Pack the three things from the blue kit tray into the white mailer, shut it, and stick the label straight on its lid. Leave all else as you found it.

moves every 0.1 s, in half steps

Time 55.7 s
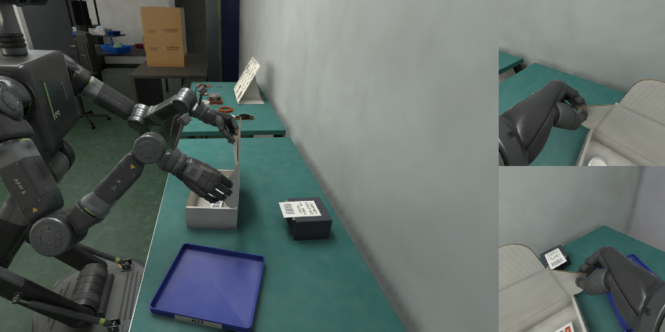C528 R488603419551570550570499429000t514540624i520552625m504555626r486553623l472551609e390619387 L489602497550570449428500430000t515458622i521445624m504441625r487444623l473446609e389603547

R477498520501538502500 L476500484498462501500
R477498523501534502500t504517493m501492496r502493497 L476500479498466501500
R478498527500528500500 L478500474501474502500
R479498531500520500500 L478498472500482500500i500506498m500506497
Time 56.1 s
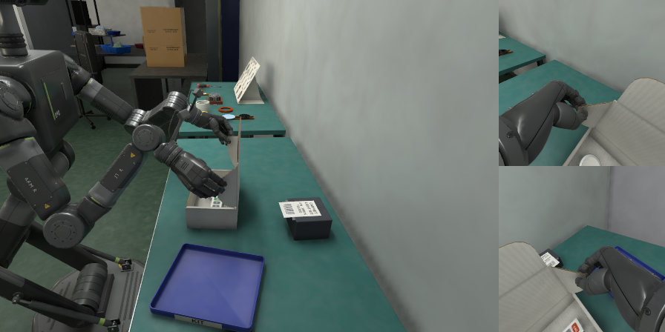C528 R484603422561570537552500415000t515541624i520553625m504555626r487552622l472551609e390622397 L485602494560571462446501416000t515457622i521444624m504442625r487445622l473446609e389606537

R479498534500512500500 L479500470500488500500
R481500536 L479502467i499509497
R482502534500500497500t501516494i500490496r500498499 L480504465499498498500e498506483
R481506533500500494500 L479508467499500496500r500501500
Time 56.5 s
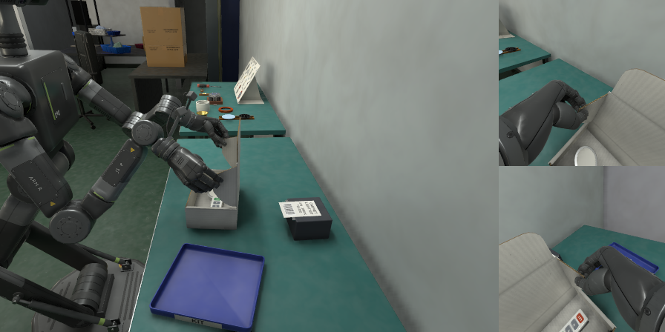C528 R481603428563569534549499413000t516541624i520555626m504553625r488547620l472551609e389624403 L481603488563569465450501413000t516457622i520443625m504444624r488449621l473446609e389607532

R478510530501500492500 L478512472499502490500
R476514524501498486500m500496499 L476518479499502487500t501488495i500511496m501502500r500501500
R472520517500496482500 L474524486500502482500
R470526511499496477500 L472528492499502477500
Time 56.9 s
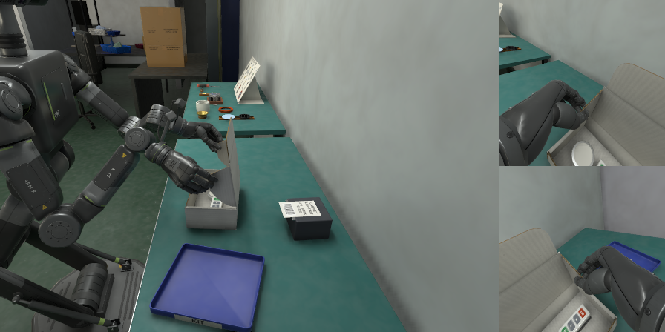C528 R476606430571562534547494412000t517541624i521557626m504552625r488548620l472551609e381627403 L477605485571562465451507413000t518458623i520442625m504446624r488450621l473446609e384612532

R471530509499498474500 L473532497499504474500
R473532508500498473500t498516494 L475534498500504473500t498487494i500511496m500499500
R477534507499496472500 L479536500500502473500e457526524
R478538506499496472500e425504472 L480540499500502473500m500502499e459522523
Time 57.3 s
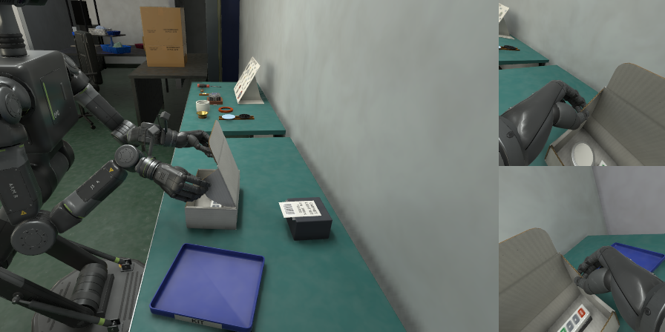C528 R471610430582546533545484412000t517541624i521557626m504552625r488548620l472551609e365630399 L471610485581546465454516413000t518458623i521443625m505445624r488450621l473446609e375618537

R480540504498496473500 L483542499500502473500t499493498i500505499m500501500e459520520
R483542505499496474500t497516493 L484544500500502473500t500500501i499500500
R487540503500496476500 L489542502500502476500t500501500i500499500m500499500r500499500l500499500
R490536504498498480500 L491536502501502480500t500501500i500498500m500498500r500498500l500498500
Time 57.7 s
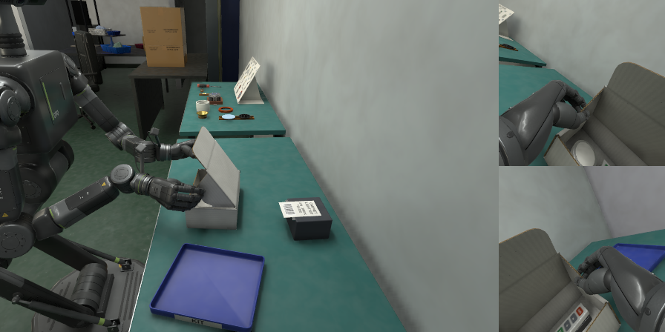C528 R468616430589529534541476412000t517540624i521556626m504552625r488548620l472551609e352631396 L468617485589530465457524413001t518460624i521441625m505446624r488449621l473445609e367622540

R494528505498498486500 L495524504501502486500t499502499i500498500m500497500r500497500l500497500
R498520504 L495516504t499503500i500497500m500496501r500496500l500496500
L498506504500502497500t498512500i500491500m500490501r500488500l499489500
R503510503 Lt497514501i500493500m500490501r500490500l500492500
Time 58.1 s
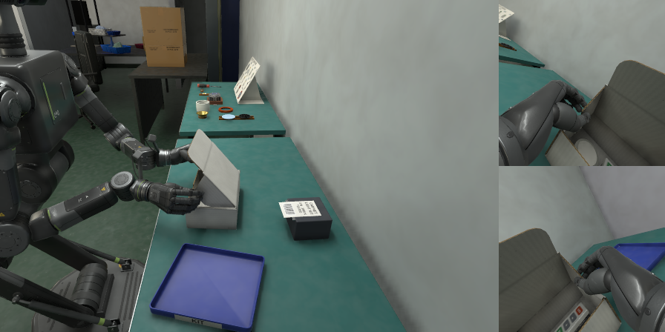C528 R467618430591524534540473412000t517540624i521556626m504552625r488548620l472551609e348631397 L467619486590526464457527414015t517467624i521435625m504438625r488442621l472438609e364623541

L497498505t498508501i500498500m500495501r500490501l500492500
L490496506t499507500i500496500m500493500r500490501l500491500
R501508504500500503500t496516493 L476492513t499510500i500491500m500489500r500488501l500488500
R501508504503506503500e507502505 L462488517t499515500i500484500m500484500r500488500l500485500
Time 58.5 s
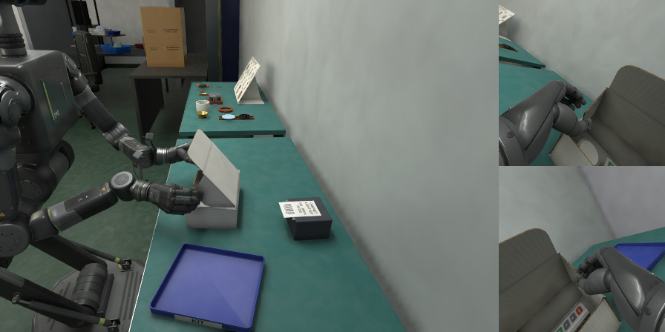C528 R467618430591524533539474412000t517540624i521556626m504552625r488548620l472551609e348631397 L463618487590526464457527414036t515478624i521428625m504428625r488428622l472426609e362623543

R502510506508512503500e514504509 L453476522504502505500t500518500i500482500m500482500r500484500l500482499
R501510507511518504500e522504513 L457460521511508509500t500517500i500484500m500484500r500482500
R501508507513520502500e526502514 L476442515517514517500l501492499e512478548
R504508507513518502500e528502510 L498424504527522524500e548460543
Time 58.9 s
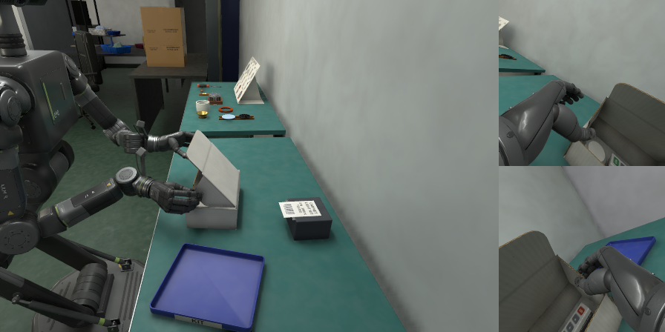C528 R467619430595521523527481405000t515541624i521555625m504552626r488548620l472551609e352631400 L456609490585536461449530419072t515497624i521410626m504410625r488409622l473409608e359622551

R502506506508512503500e525500505 L512410487535526531500e580448528
R504506505505508503500e520500496 L518404471539530535500l499497499e603434511
R503506503 L520408456539532535500e613424489
L518412445540532537500e618414468
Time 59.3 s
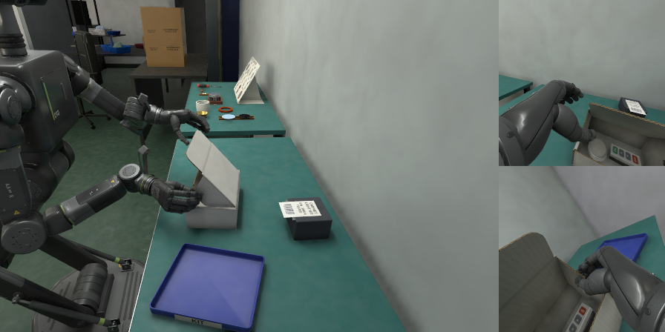C528 R467619431596521518522485403000t515541624i521555625m504553626r488548620l472551609e355631400 L458592484564565458427534441074t515498624i521409625m504409625r488409622l472407608e378610553

L519420433542532535500e615406450
L519430425542532535500
L524442418540532537500e593394427
L527454413540532537500e584374429
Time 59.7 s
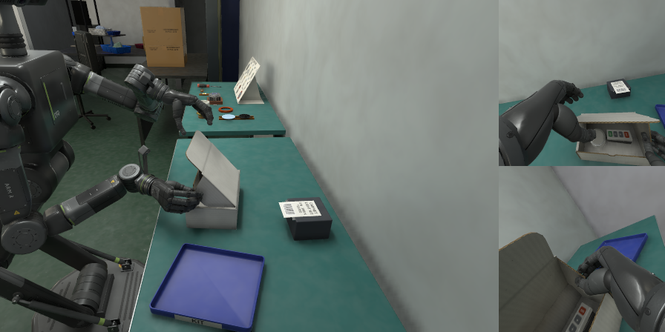C528 R467619431596521518522485403000t515541624i521555625m504553626r488548620l473551609e355631400 L462579468536588470409526468074t515498624i521409625m504409625r488408622l472406608e400590541

L532470409539532535500e571356435
L539488408539530535500e553352427
L544502411536528532500e534364417
L543514422531524529500e515392410
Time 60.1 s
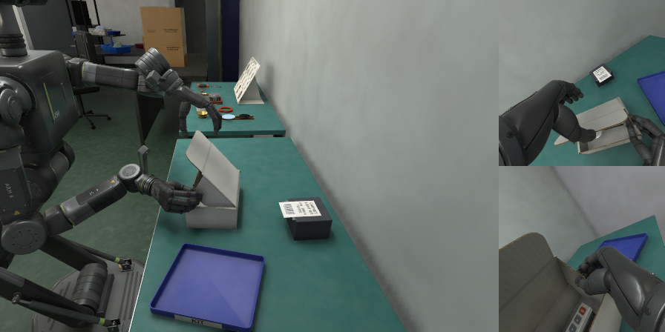C528 R467619431596521518522485403000t515540624i521555625m504553626r488548620l473551609e355631400 L468578450509599491401508493074t515498624i521409625m504409625r488408622l472406608e412561526

L536516444523518520500e502426424
L525512468512510511500e498456449
L514508488504506505500e499478477
L506504498501502502500e498496491
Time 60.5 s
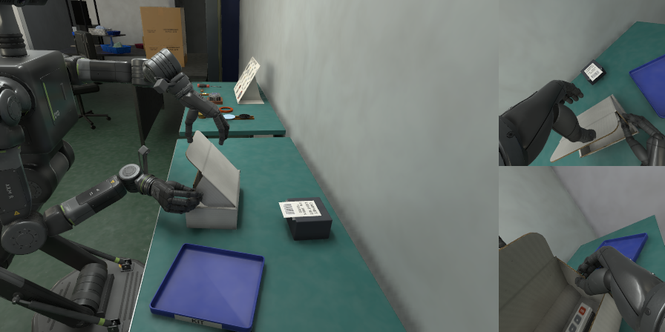C528 R467619431596521518522485403000t515540624i521554625m504553626r488548620l473551609e355631401 L472580444500600500400500501074t515498624i521409625m504409625r488408622l472406608e412549514

Le499502496
R503504503t497516494m501495497
hold
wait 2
L501500504
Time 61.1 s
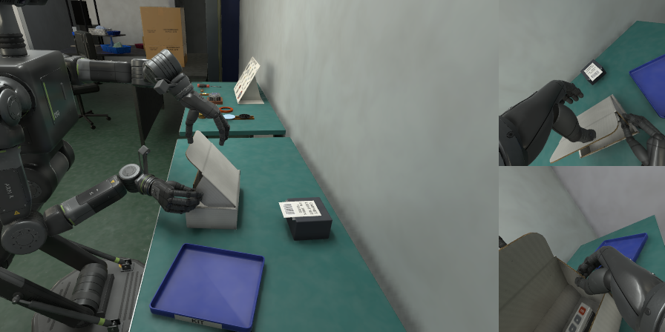C528 R467619431596521518522485403000t515540624i521554625m505553625r488548620l473551609e355631401 L473580444500600500400500501074t515498624i521409625m504409625r488408622l472406608e412550513

hold
L503500503
hold
hold
hold
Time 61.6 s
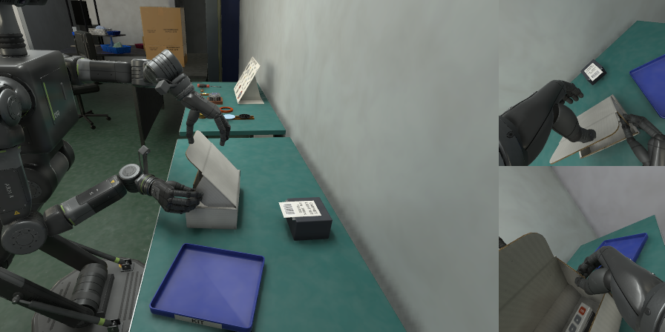C528 R467619431596521518522485403000t515540624i521554625m505553625r488548620l473551609e355631401 L473581444500600500400500501074t515498624i521409625m504409625r488408622l472406608e412550513

Rt499523489i499486494m500494496r500499500 L500504503
Rt499525488i499485494m500493496 L500512503500502500500e499498508
L500522503e501490510
Rr501499500l500499500 L496526501499504498500e502488514
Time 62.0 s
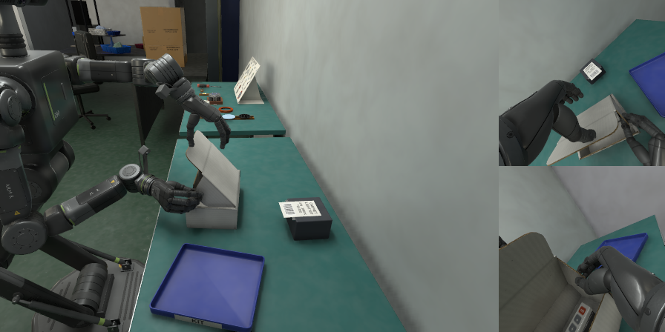C528 R467619431596521518522485403000t515541624i522555625m504553625r488547620l473551609e355631401 L473583444500600500400500502074t515498624i521409625m504409625r488408622l472406608e412549515

L487528501e502492517
L480528502e502488517
L479528503e500488516
L481530503e501498510
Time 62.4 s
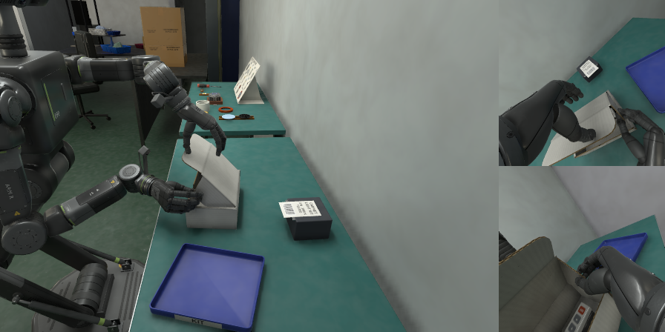C528 R467619431596521518522486403000t515541624i522554625m504552625r489546620l474550609e355632401 L470589444500600499400500503073t515497624i521409625m504409625r488408622l472406608e412547518

L484534503
Rt500525489l498499500 L487540503
L494540502
L500540503
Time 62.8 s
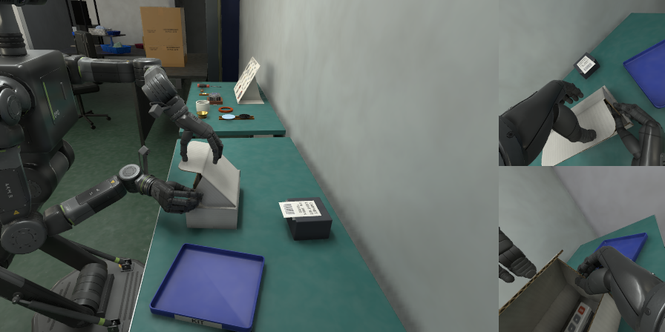C528 R467619431596521518522485404000t515541624i522554625m504552625r489546620l474550609e355631400 L468597444500600499400500503075t515499624i521409625m504409625r488408622l472406608e412550519

L504540502
Rt500519492i498489496m500495498 L507540502t500499501
Rt500507498i499496499m500498500l499500500 L514538501t500498501
R501500502t500499500i500501500m500501500r500501500l500501500 L518536503t500497501
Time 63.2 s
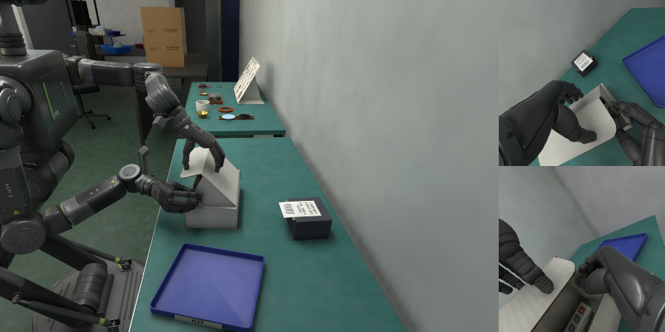C528 R467619431596522519522485404000t515540624i521555626m504553626r489546620l474551609e355631400 L469604444500600499400500503077t515502624i521409625m504409625r488408622l472406608e412554519

R502500499t500499500i501501500r500502500l500502500 L518530503
R499498496t500501499i501499499m500499499r500499500l500499500 L514518504t500494501
R492496494t500501500i501500500m500500499r500501500l499500500 L508510503t500493501
R482494492t500499499i500503500m500504500r500503500l500503500 Lt500492501
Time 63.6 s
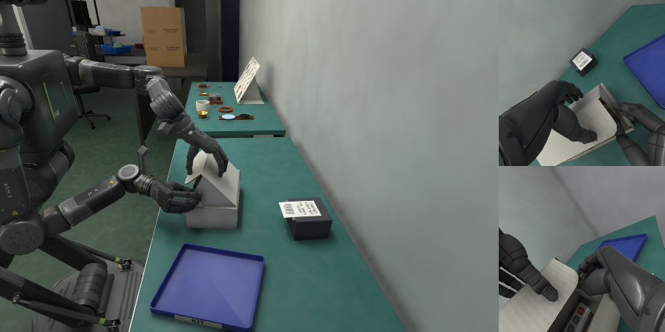C528 R466619430596522519523485404002t515537625i522555625m504553625r489547620l474551609e355631400 L471607444500600499400500503078t515502624i521409625m504409625r488408622l472406608e412556517

R465492488498498501500t500493499i500509500m500510500r500514501l499512500e476498476 Lt500492500
R454488484495494504500t499486498i499514500m500514500r500518501l499520500e467492460 Lt500491500e500494497
R460490479488482508500t499486498i499512500m500513501r500514501l499513500e468482430 Lt499491500
R476494476481468511500m500509501r499510500l500508500e480466401
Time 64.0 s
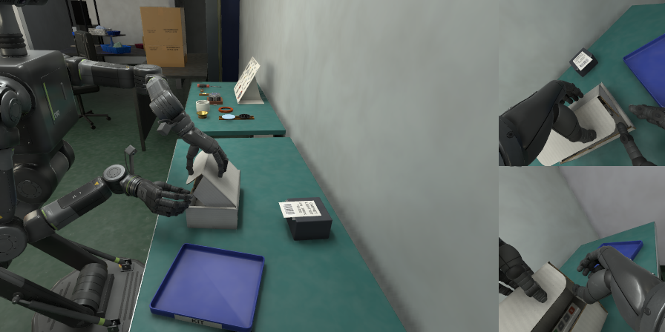C528 R458617426593527526531481407031t515522623i521568625m504568625r488564621l473568609e349629392 L471607444500600499400500503074t515498624i521409625m504409625r488408622l472406608e412555517

R492500475476458515500t500498500r499508500l500505500e494452378
R497498479476456515500t501502501i500501500e508438376 Lt500493501
R501498486481466511500
R500498494487478509500t500502501
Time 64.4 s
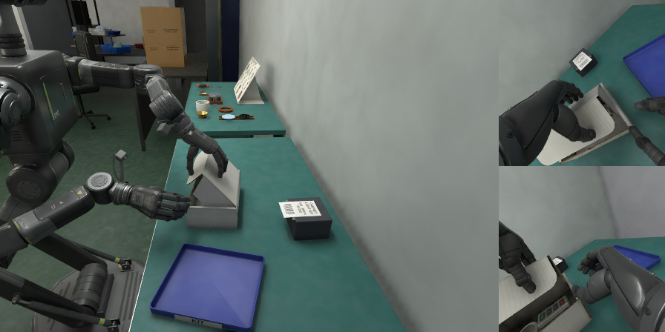C528 R457618423581540544556473422033t515522624i521570625m504570626r488571621l473572609e349619369 L471607444500600499400500503073t514497625i521409625m504409625r488408622l472406608e412555518

R502500499
R500498500
R498500501500500500500
R500498503 Lt500495500
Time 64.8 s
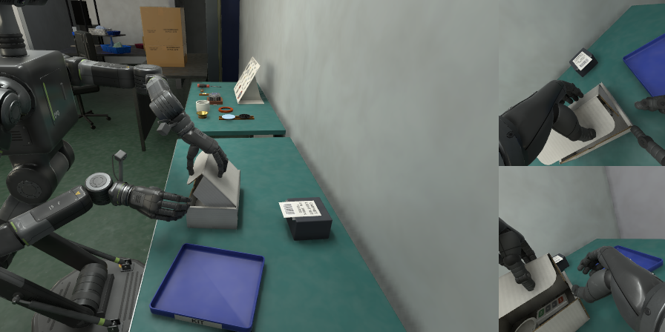C528 R457618423579542545558472424032t515523625i521570625m504570626r488571621l473572609e350616365 L471607444500600499400500503073t515497625i521409625m504409625r488408622l472406608e412555518

hold
R505502503
R510510505499498498500
R517522507 Lt500496500
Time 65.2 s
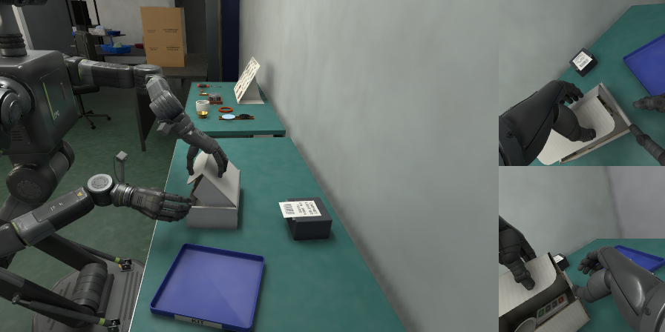C528 R458619423579542545559472424032t515523625i521570625m504570626r488571621l473572609e350617366 L471607444500600499400500503073t515497624i521409625m504409625r488408622l472406608e412555518

R522534510500496500500
R519536510
R511532506e504504505 L504500502
R503522503e501500502 L507504502501498502500
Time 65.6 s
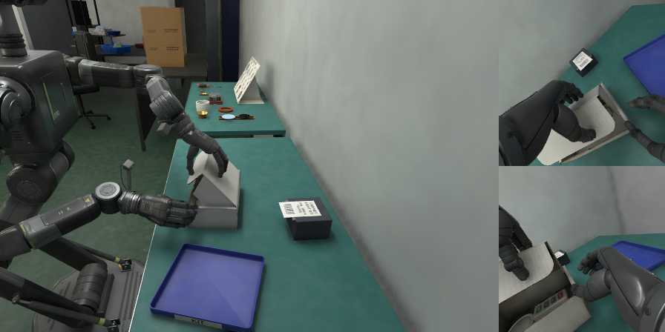C528 R461626424578541547560472425030t518525624i521570625m504570626r488571621l473572609e351619368 L471607444500600499400500503074t515498624i521409625m504409625r488408622l472406608e412555518

R501514502498500501500 L513512502501498504500
Rt495498500 L518522503499498508500
Rt493497500 L524528503501498510500t500496501
Rt492496500 L521534503
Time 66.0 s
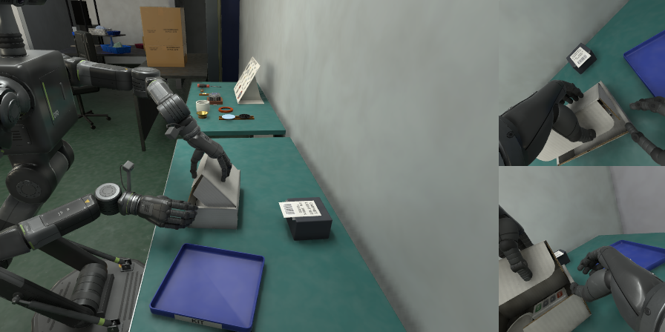C528 R461626424578541547560472425029t520526624i521570625m504570626r488571621l473572609e352618368 L474611444494600500400494501074t515498624i521409625m504409625r488408622l472406608e411557514

Rt491496500 L511536501500498497500
Rt490495500 L500538503499500490500
Rt489495500 L494540502500500484500
R501508502t488495500 L490540504498500480500e497538521
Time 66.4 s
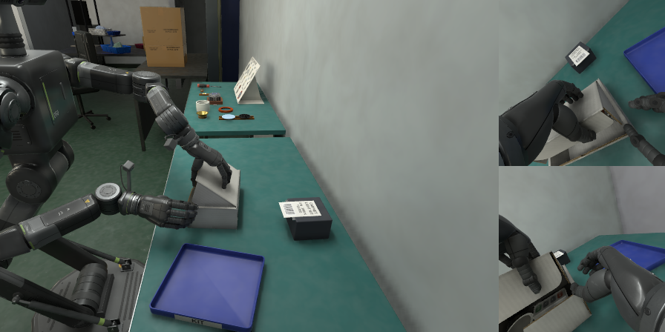C528 R461626424578541547560472425030t519525624i521570625m504570626r488571621l473572609e352618368 L474618444501600500400501501076t514500624i521409625m504408625r488408622l472406608e411561514

Rt487495500 L486538505498500480500t501493500e494550524
Rt487494500 L483534505500500484500t501495500i500501500m500502500r500504500l500504502e493550517
Rt486494500 L484530503t501492501i500505501m500505501r500506500l501506502e492540509
Rt485493500 L489524502t500494501m499505501e493528504
